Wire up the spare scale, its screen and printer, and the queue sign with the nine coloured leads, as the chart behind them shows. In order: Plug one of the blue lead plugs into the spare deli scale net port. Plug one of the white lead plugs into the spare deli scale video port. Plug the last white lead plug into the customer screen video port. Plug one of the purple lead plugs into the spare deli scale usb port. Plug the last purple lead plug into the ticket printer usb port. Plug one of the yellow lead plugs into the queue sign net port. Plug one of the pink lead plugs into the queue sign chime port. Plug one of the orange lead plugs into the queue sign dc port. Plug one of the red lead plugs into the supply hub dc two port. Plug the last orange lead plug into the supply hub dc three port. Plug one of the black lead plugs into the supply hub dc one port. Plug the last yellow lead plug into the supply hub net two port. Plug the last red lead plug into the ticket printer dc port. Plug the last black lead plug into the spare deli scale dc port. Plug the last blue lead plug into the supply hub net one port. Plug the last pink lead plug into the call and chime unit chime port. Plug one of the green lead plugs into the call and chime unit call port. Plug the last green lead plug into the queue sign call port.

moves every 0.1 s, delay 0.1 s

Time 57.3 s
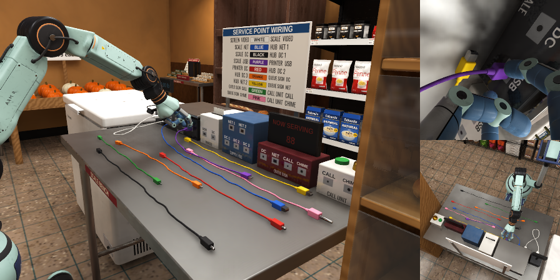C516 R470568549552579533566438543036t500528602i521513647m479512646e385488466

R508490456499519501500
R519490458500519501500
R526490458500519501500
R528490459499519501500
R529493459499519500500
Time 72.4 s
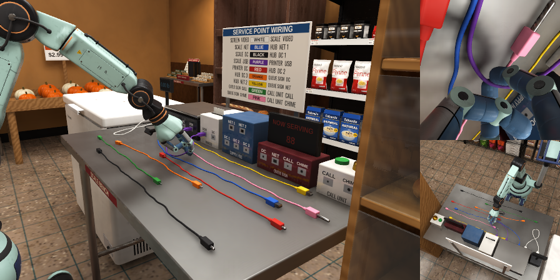C516 R477576498551581529570441541014t500528601i507504646m493504646e379480450

R475479515501508501500t500500501
R471488518500510501500t500500501
R468496519500511501500
R466499520500512501500t500500498
R467501519500512500500
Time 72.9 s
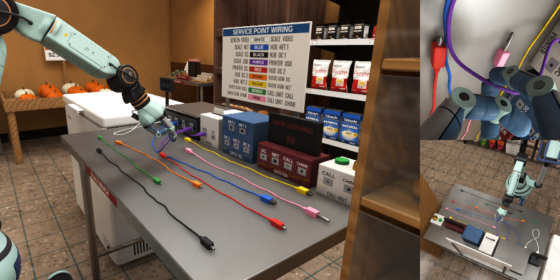C516 R462568506555581520576442528014t500528602i507504646m493503646e369476446

R470511518500511500500
R474520516500510500500
R480524511500507501500t500500501
R487522507500504501500
R494514503t500500502
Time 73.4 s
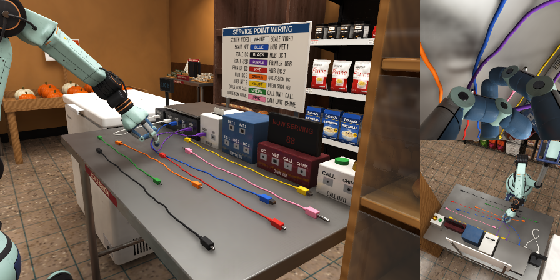C516 R448576514558581510579441514013t500528601i507503646m493504646e369477449

R498506501
hold
hold
Rt500500499i509506501m491506501
Rt500500498i508505500m492505500
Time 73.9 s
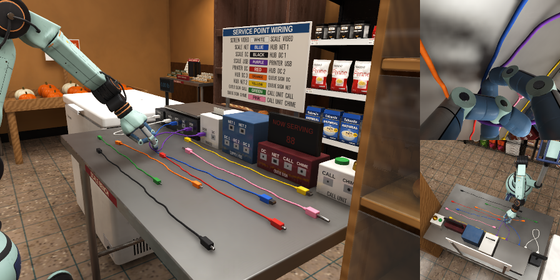C516 R447579514558581509580441514016t500528602i509505646m492505646e371477451

Ri509506500m491505500
Ri507504500m492504500
Rt500500501
hold
Rt500500502
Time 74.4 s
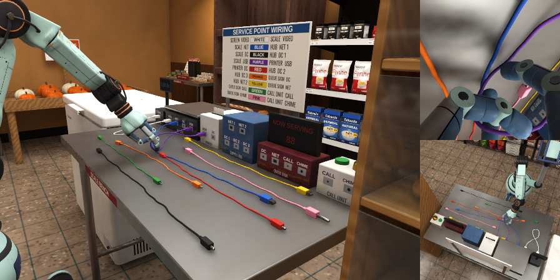C516 R447578514558581509580441514032t500529601i519511646m481511646e371477451

hold
hold
R494500507
R488500515
R485500518
R485500518
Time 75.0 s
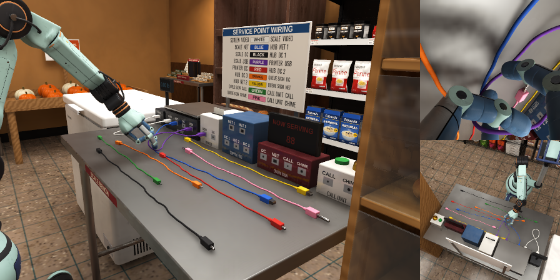C516 R443578519558581509580441514033t500529603i519511646m480511646e371478452

R485496516
R486492512
R488486506
R490483501
R491481499
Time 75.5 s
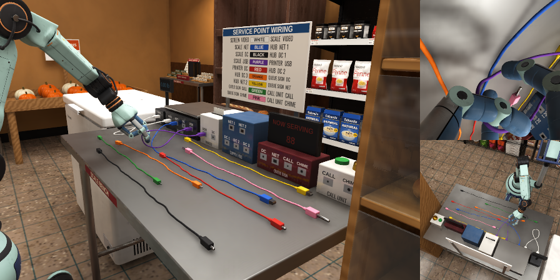C516 R437574525558581509580441514033t500529603i519511646m480511646e370478452

R492480499
R493480499
R493480498
R495479496
R496478495
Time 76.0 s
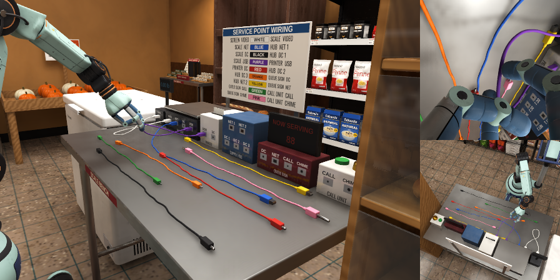C516 R432563524558581510580441513033t500528603i519511646m480511646e367475446

R497478494
R498480495
R499488497
hold
hold
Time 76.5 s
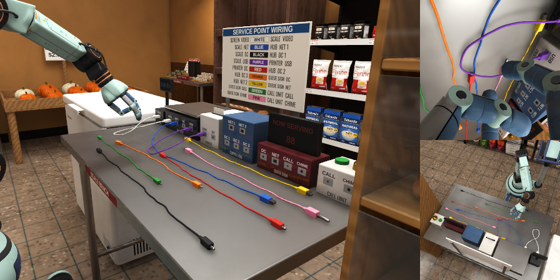C516 R431553521558581510580441514033t500529603i519511646m480511646e364474439

hold
R510500490500499500500
R520500480500496500500
R528500471500494500500
R532500468501494499500
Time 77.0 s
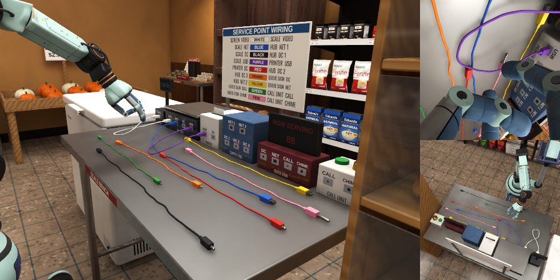C516 R437554515557581512579442517033t500529603i519511646m480511646e362474437

R535500465500493499500
R535499465500493499500
R534500466500494500500
R535500465500493500500
R536499464499493499500
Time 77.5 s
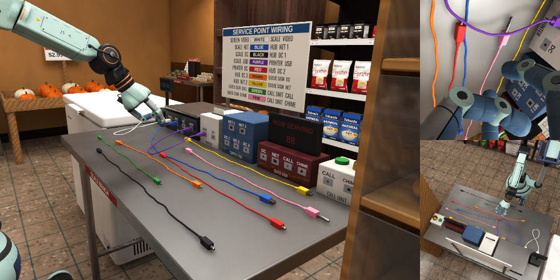C516 R456554497555581520577442527033t500528603i519511646m480511646e356473436

R536499464499493498500
R535500465499493499500
R535501464499494500500
R535501465500493499500
R534500465500493499500
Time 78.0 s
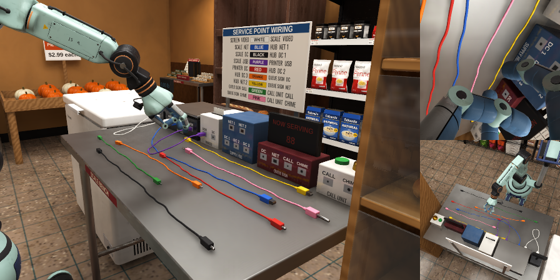C516 R475554478552581527572442537033t500528603i519511646m480511646e361474443

R534500465499493499500
R533501467499493499500
R529501471500494500500
R522500478500496500500
R512500488
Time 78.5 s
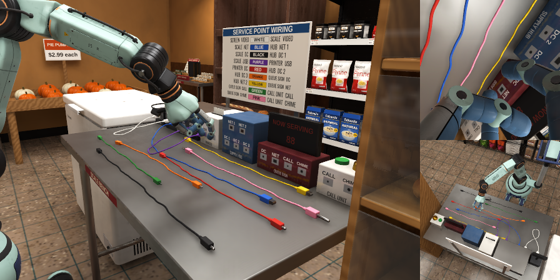C516 R492554461548581534567442546033t500529603i519511646m480511646e378478444

hold
R500500500
hold
hold
R500500500 B500497500
B500492500
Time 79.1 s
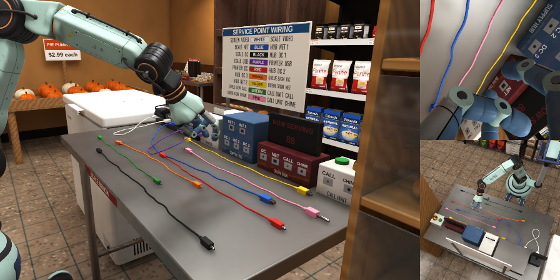C516 R494554459548581534566441547033t500529603i519511646m480511646e381479443

B500487500
B500482500
B500477501
B501472501
B501470501
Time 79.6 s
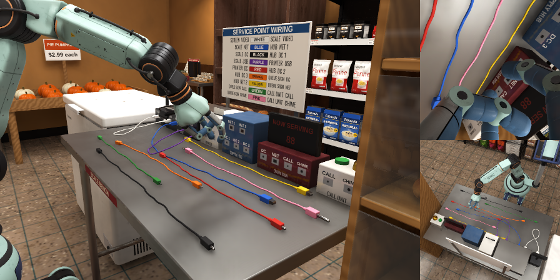C516 R499554453548581534566441547033t500528603i519511646m480511646e386479437

B501467500
B500466500
B500464501
B501464501
B501465501
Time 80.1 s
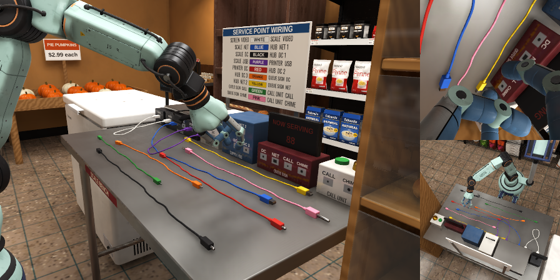C516 R510554438548581534566441547033t500529603i519511646m480511646e397479422

B500466501
B500469501
B501473500
B501476500
B500480500
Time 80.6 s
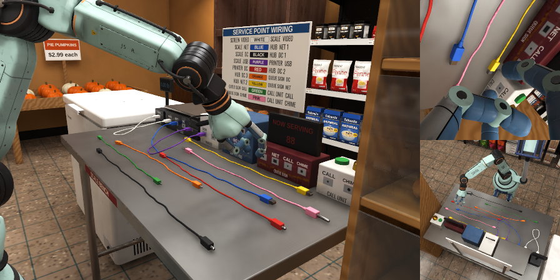C516 R521554424548581534566441547033t500529603i519511646m480511646e408479408

B500485501
B500491501
B500496500
hold
hold
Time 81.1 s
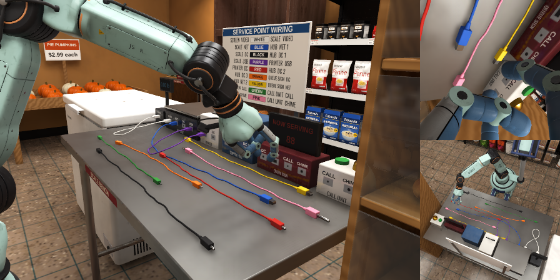C516 R525554419548581534566441547033t500529603i519511646m480511646e412479403

hold
hold
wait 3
R510504506
R521509513
R528514519
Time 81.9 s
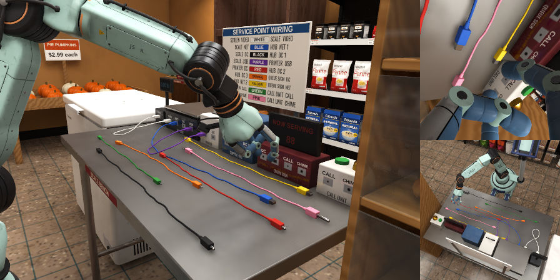C516 R526554420548581534566441547033t500529603i519511646m480511646e414480403

R532514521
R535515523
R535516523
R533517522
R529518520
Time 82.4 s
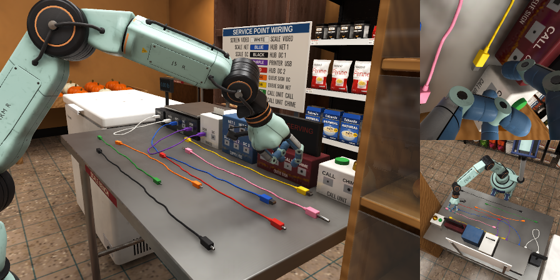C516 R544563431547581534566442547033t500528603i519511646m480511646e431490405

R519521512
R509521506
R502513501
hold
hold
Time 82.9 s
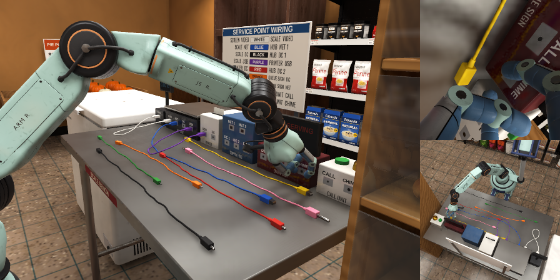C516 R553572437548581534566442547033t500529603i519511646m480511646e440498407

hold
R492502511
R484504522
R481504527
R482505526
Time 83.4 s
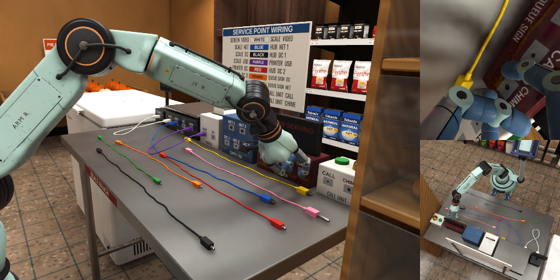C516 R549573442548581534566441547033t500529603i519511646m480511646e438496408

R484509522
R488512516
R494512509
R498510502
R500508500
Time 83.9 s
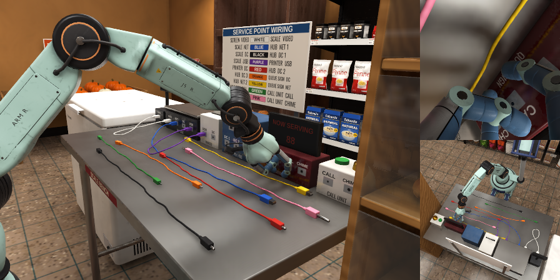C516 R542578452548581534566441547033t500529603i519511646m480511646e434494412

R499507499
R493504496
R487501491
R484501488i501500501
R483500487m501500501
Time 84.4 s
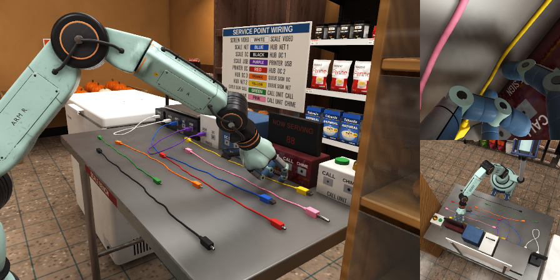C516 R539581450548581534566441547034t500528603i519512646m480512646e433493411

R482500487i502499501
R482500487i501498500m501499500
R485496489i500497499m500499499
R489491492500501500500i499497498
R499486494500506500500i499499499
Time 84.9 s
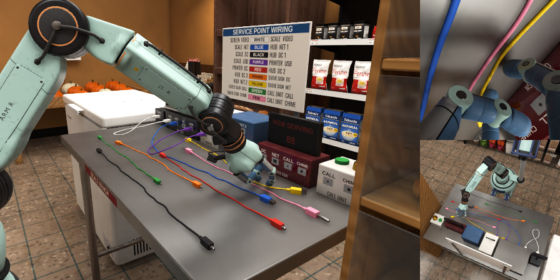C516 R529580443548581534566441547033t500529603i521510647m481511647e424486408

R508483496500511500500i499501500
R512484496500514501500i500502501
R514487495500517501500
R516490494500519500500
R516491494500518499500
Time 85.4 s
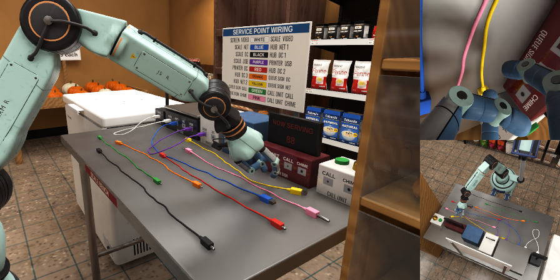C516 R534572440554581523575441531033t500529603i520511647m480511646e423486409

R516491493500518500500
R515492493500519500500
R516493493500520500500
R516493494500519500500
R515495494500518500500
